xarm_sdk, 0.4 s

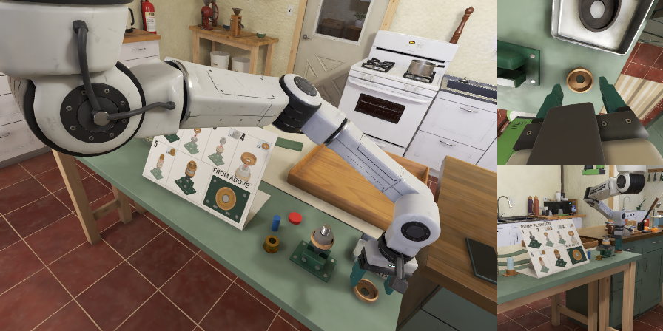R 630 -452 45, 0 0 -100, 29 -96 0, 71. Base. Camera 157 -295 609, 75 32 -58, 46 -88 11
arm.set_servo_cartesian([630.1, -451.7, 45.3, -180.0, -0.2, 16.8])
arm.set_gripper_position(645)
base.move(0.0, 0.0, 0.0)

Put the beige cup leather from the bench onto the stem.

arm.set_servo_cartesian([631.0, -451.4, 33.7, -180.0, -0.2, 16.8])
